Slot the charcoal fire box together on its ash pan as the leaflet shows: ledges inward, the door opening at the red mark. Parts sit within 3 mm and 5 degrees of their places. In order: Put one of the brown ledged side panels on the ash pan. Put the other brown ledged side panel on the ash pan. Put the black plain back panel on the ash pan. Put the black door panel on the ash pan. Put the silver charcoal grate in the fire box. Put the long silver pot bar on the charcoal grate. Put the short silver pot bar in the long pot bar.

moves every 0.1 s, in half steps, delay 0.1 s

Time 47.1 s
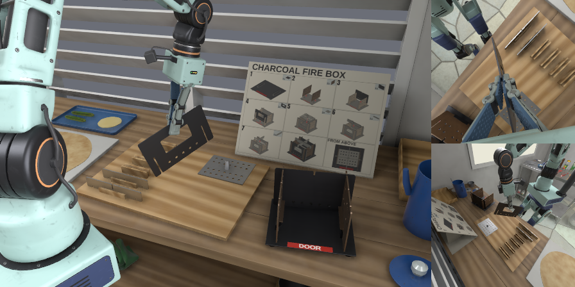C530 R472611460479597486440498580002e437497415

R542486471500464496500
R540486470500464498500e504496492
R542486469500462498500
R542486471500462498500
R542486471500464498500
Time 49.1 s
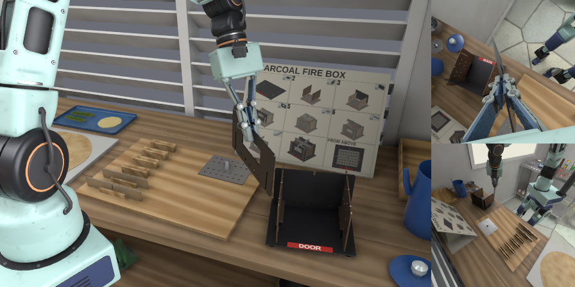C530 R518599429522589460411502454002e443494406

R540486471492466494500
R540488472492466496500e491490481
R542486471494464496500
R542486471496462496500
R540486470496464498500
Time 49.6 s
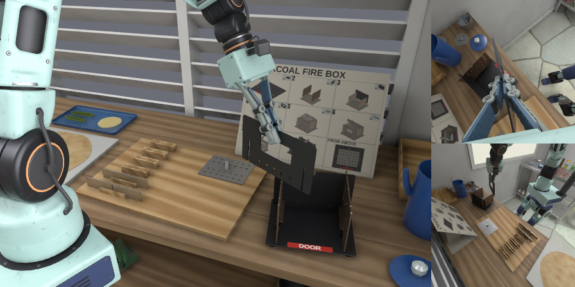C530 R529596421539585464432501427002e442491399

R540486472498464498500
R542486473500462498500
R540488473500462500500
R540492471500464500500
R536514474500468500500
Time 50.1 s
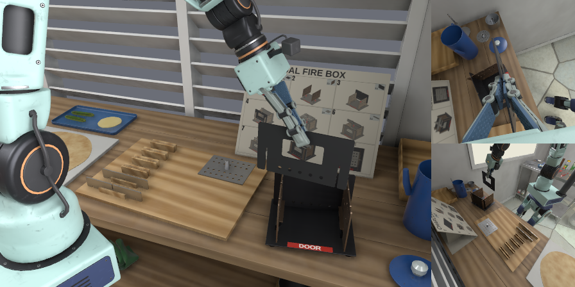C530 R541593413550584480462500408002e442487389

R531536480500472498500
R519544489500482498500
R508536496
R500520500
hold
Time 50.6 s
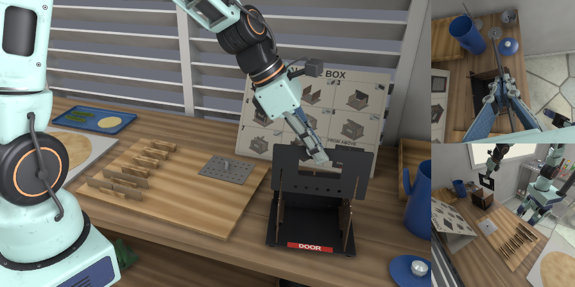C530 R547602409553584489478501402002e446489391

hold
hold
R498508508498498500500
R499520516498498498500
R501522516
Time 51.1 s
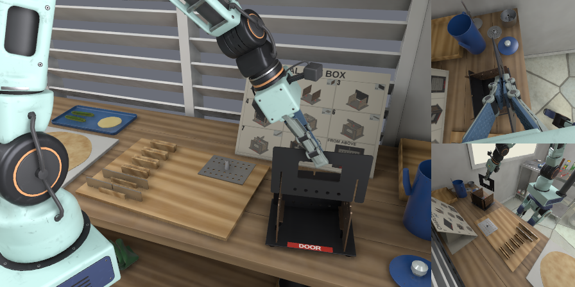C530 R546604410553584489479500402002e447490393

R498520508
R498520500
R498524498
R500530500
R500538500
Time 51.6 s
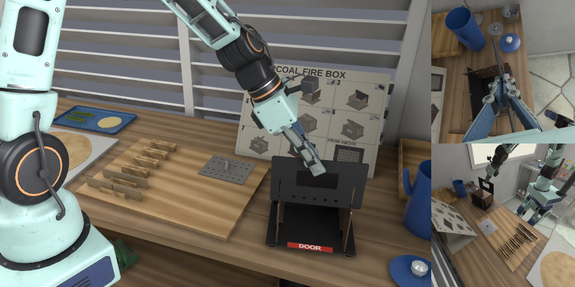C530 R547611412554583489479500402002e449492399

R500544500
R498542500
R498532500
R498522500
R500520500
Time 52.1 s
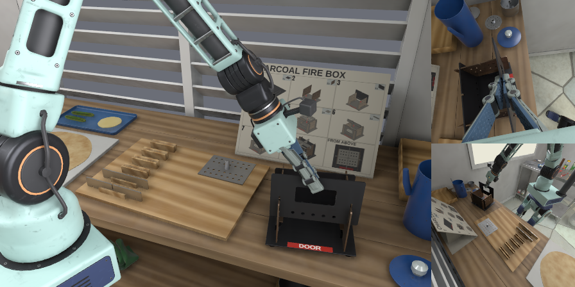C530 R547622412554584489479500402002e453497408

R500526498
R498536500
R500542500
R500540500
R500534500
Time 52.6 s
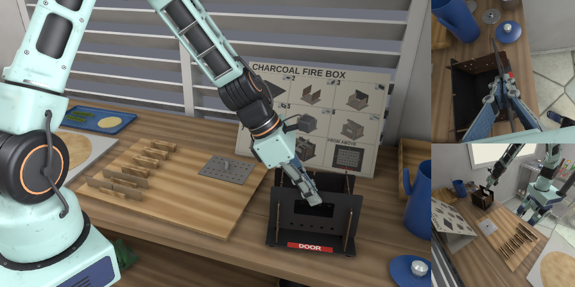C530 R547632412554584489479500402002e455505418

R498526500
R498520498
hold
R500502500
R500500500
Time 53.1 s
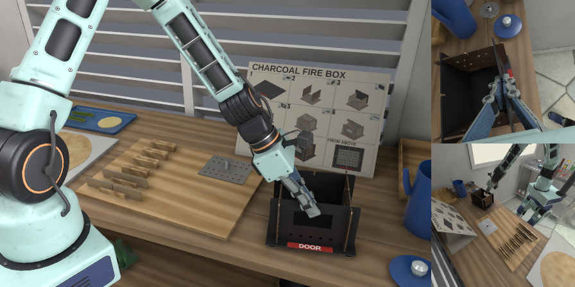C530 R547637412554584489479500402002e456509422

hold
R500502500500500500524
hold
hold
hold
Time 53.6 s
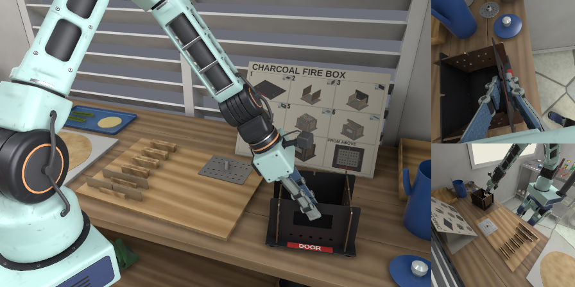C530 R547638412554584489479500402027e456509423

hold
hold
R500496500
R500476500
R498450500
R491426509e474444437
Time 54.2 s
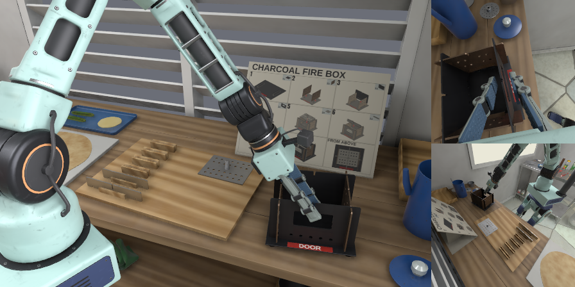C530 R547634412554584489479500402030e455504417

R483416523500502500514e466444434
R465444552500504502500
R450478573500508502500
R441506588498508500500
R437518592500508500500
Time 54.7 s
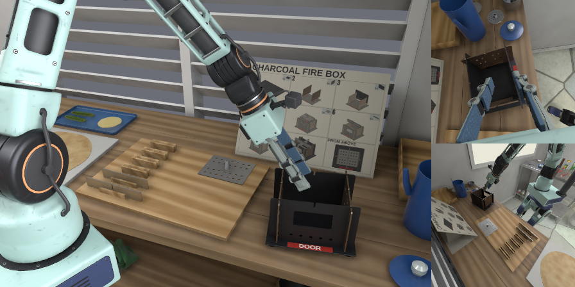C530 R538620424553584487475500403044e445497412

R439524590500508502500
R441524588500508502500
R439526590500506502500
R439524588500506502500e471530546
R439522588502508502500
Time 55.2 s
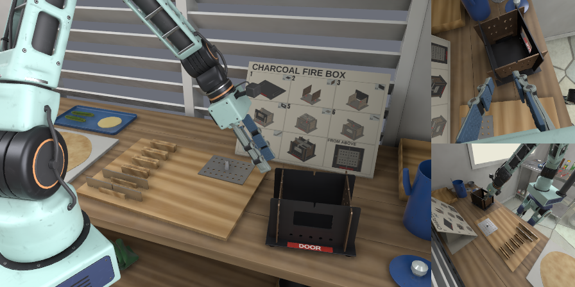C530 R520627451551584482468499405044e438504424

R439522590502508502500
R439524588500508502500
R439524588500506500500
R439524588502506500500
R441524588502506502500
